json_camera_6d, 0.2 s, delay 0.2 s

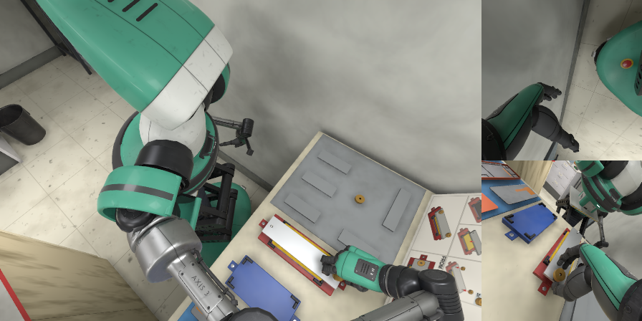R 246 289 583, 4 50 86, -85 -45 29, 35, tips 15 22 124, 24 72 125, 6 72 125, -10 40 66, -21 39 59. L -58 -80 1175, -77 24 59, -60 3 -80, 96, tips 15 12 123, 21 -106 124, 4 -106 125, -13 -107 122, -28 -104 102. Base. Camera 1574, -4 -51 -86
{"right": {"position": [0.246, 0.289, 0.583], "rotation": [-0.533, 0.741, -0.407, -0.845, -0.447, 0.293], "gripper": 0.035, "thumb": [0.015, 0.022, 0.124], "index": [0.024, 0.072, 0.125], "middle": [0.006, 0.072, 0.125], "ring": [-0.010, 0.040, 0.066], "little": [-0.021, 0.039, 0.059]}, "left": {"position": [-0.058, -0.080, 1.175], "rotation": [0.217, 0.969, -0.119, -0.597, 0.035, -0.802], "gripper": 0.096, "thumb": [0.015, 0.012, 0.123], "index": [0.021, -0.106, 0.124], "middle": [0.004, -0.106, 0.125], "ring": [-0.013, -0.107, 0.122], "little": [-0.028, -0.104, 0.102]}, "base": [0.000, 0.000, 0.000]}

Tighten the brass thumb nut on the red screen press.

{"right": {"position": [0.246, 0.290, 0.583], "rotation": [-0.504, 0.751, -0.428, -0.863, -0.419, 0.281], "gripper": 0.035, "thumb": [0.015, 0.023, 0.124], "index": [0.024, 0.072, 0.125], "middle": [0.006, 0.070, 0.125], "ring": [-0.010, 0.040, 0.065], "little": [-0.021, 0.039, 0.059]}, "left": {"position": [-0.058, -0.079, 1.175], "rotation": [0.217, 0.969, -0.119, -0.597, 0.035, -0.802], "gripper": 0.096, "thumb": [0.015, 0.012, 0.123], "index": [0.021, -0.106, 0.124], "middle": [0.004, -0.106, 0.125], "ring": [-0.013, -0.107, 0.122], "little": [-0.028, -0.104, 0.102]}, "base": [0.000, 0.000, 0.000]}
